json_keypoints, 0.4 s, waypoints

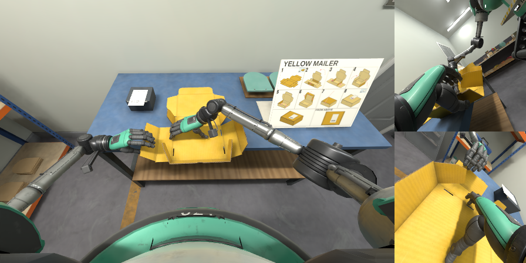R 448 33 9, 1 1 -100, 0 100 1, 96, tips 14 -33 109, 22 130 107, 3 119 114, -12 131 105, -31 125 84. L 373 197 55, 5 -79 -61, -4 61 -79, 56, tips 15 -12 125, 21 -82 125, 4 -82 126, -12 -83 122, -28 -85 109. Base. Head -1 52. Camera 100 0 563, 57 -1 -82, -1 -100 0
{"right": {"points": [447.9, 31.4, 129.0, 448.7, -24.9, 8.2, 448.3, 91.1, 9.8], "thumb": [14.4, -32.5, 109.3], "index": [21.5, 129.9, 106.8], "middle": [3.0, 119.3, 114.1], "ring": [-12.5, 130.9, 104.6], "little": [-30.8, 124.8, 83.5]}, "left": {"points": [367.5, 291.7, 128.0, 371.8, 219.7, 24.9, 374.9, 173.7, 84.8], "thumb": [14.9, -11.6, 124.6], "index": [21.0, -82.3, 125.4], "middle": [4.1, -82.2, 125.7], "ring": [-12.5, -82.9, 121.7], "little": [-27.8, -85.0, 109.3]}, "base": [0.0, 0.0, 0.000], "head": [-0.011, 0.903]}

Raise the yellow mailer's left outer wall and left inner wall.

{"right": {"points": [448.7, -18.4, 116.7, 449.3, -74.8, -4.1, 448.9, 41.2, -2.5], "thumb": [15.2, -36.0, 107.1], "index": [21.6, 129.9, 106.8], "middle": [4.1, 130.3, 108.5], "ring": [-12.4, 131.0, 104.5], "little": [-31.2, 125.4, 83.0]}, "left": {"points": [366.7, 290.8, 128.2, 371.1, 219.0, 25.0, 374.2, 172.9, 84.9], "thumb": [14.7, -11.3, 124.6], "index": [20.6, -82.2, 125.0], "middle": [4.1, -82.4, 125.7], "ring": [-12.5, -83.1, 121.6], "little": [-27.7, -84.9, 109.4]}, "base": [-0.1, -0.2, 0.000]}
